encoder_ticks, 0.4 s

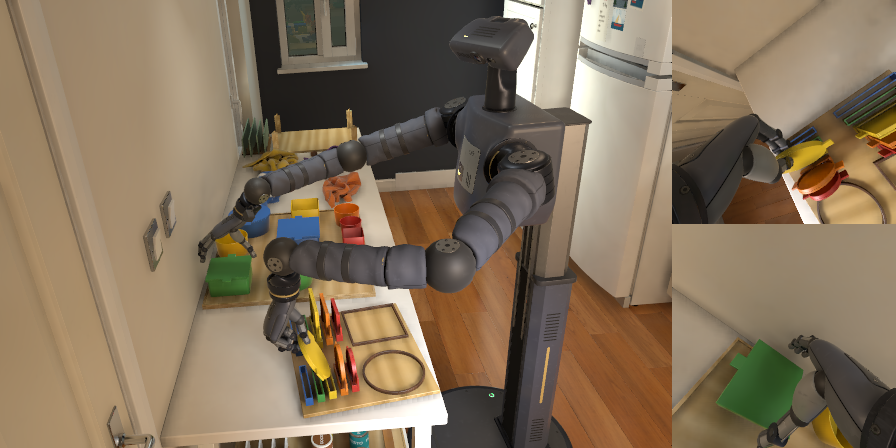R joints 70 16 -71 48 44 -56 40, 758 -147 97, 0 0 -100, 100 -5 0, 96, tips 15 -25 115, 21 118 116, 4 120 117, -12 119 114, -28 113 95. L joints 78 47 -81 74 80 -85 31, 570 320 140, -56 -5 -83, -83 -7 56, 0, tips 15 -40 123, 24 -52 125, 6 -52 125, -10 -43 56, -22 -42 51. Torso joints 782. Base. Camera 563 1279 894, -7 -89 -45, -99 11 -5
2843,2225,1245,2592,2549,1405,2502,96,15,-25,115,21,118,116,4,120,117,-12,119,114,-28,113,95,2931,2587,1131,2888,2963,1077,2397,0,15,-40,123,24,-52,125,6,-52,125,-10,-43,56,-22,-42,51,782,0,0,2048

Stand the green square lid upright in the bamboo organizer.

2835,2217,1245,2576,2545,1420,2499,96,15,-25,115,21,118,116,4,120,117,-12,119,114,-28,116,93,2934,2592,1124,2918,2936,1082,2427,0,21,-80,99,18,-31,114,4,-32,112,-10,-43,56,-21,-41,51,782,0,0,2048
